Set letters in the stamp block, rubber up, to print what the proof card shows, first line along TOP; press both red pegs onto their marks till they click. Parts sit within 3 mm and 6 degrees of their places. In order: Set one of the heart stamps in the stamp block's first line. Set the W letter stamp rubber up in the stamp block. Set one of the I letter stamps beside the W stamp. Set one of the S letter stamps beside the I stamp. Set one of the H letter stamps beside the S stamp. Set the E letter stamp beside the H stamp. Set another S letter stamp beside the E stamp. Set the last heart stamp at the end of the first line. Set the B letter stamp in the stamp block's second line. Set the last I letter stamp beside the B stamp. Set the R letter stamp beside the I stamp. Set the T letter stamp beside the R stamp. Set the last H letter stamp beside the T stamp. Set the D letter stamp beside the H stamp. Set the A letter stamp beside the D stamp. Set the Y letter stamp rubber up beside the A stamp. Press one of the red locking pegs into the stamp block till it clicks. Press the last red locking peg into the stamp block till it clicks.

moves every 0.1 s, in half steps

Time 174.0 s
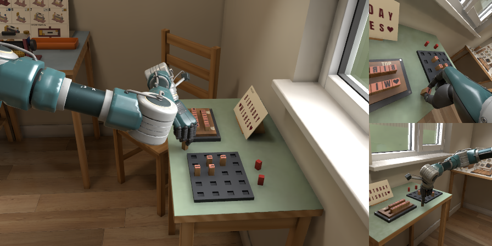C532 R509658481500600500571500430003t515534624i516560626m506544572r490540564l479539558e487598418

R496476501t501510497m500500497r500500497
R498452502500496500500m500500497r500500497l501501497e510470497
R501428506500488500500m500500497e518440499
R505418521500480500500m500500497r500500497l500500498e521416507
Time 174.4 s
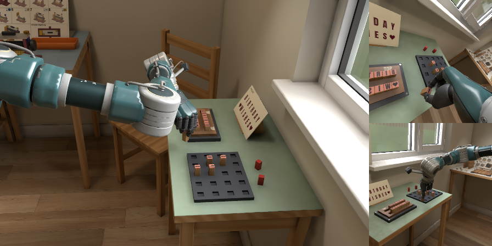C532 R509647482500600500575500434003t515534624i516560625m507544569r490540561l479540555e489592418

R512428545500472500500m500500497r500501497l500500498e514424528
R520450566498466500500e505446538
R523476577498462500500m500500497r500501498l500501498e498472545
R524492581500462500500
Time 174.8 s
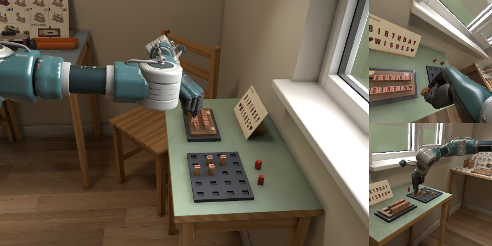C532 R513639496499600499588500453003t515534624i516560625m507544565r490541558l479540552e490580425

R522498580502460500500m500500497r500501498
R522498580502460500500
R521498578502460500500m500501498r500501499l500501499
R522498580500460500500
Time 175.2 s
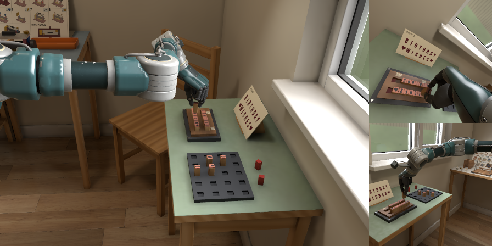C532 R518639512498600500598501479004t515534624i516560625m507545563r490542557l478541551e488580434

R524498581500460498500
R524502585502462498500r499501499
R524512583502466500500
R520528568502470500500
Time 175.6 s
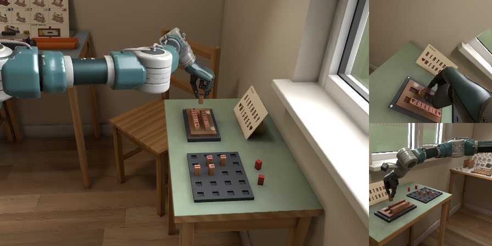C532 R524640529498600499600502505004t515534624i516560625m507545563r490542556l478541551e484581445

R512544541502478500500
R506552513502486498500
R502546498
R497530496
